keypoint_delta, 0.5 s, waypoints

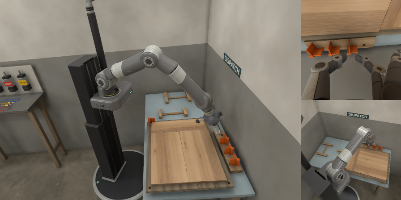R 371 882 962, 42 91 5, 7 -9 99, 24, tips 0 -24 176, 30 122 159, 0 23 178, -30 125 157. Base. Camera 1041, -5 53 84, 100 9 0

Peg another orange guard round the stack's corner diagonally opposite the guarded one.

R517526482506499510495497519t500500500i500504497m500500500r500501499
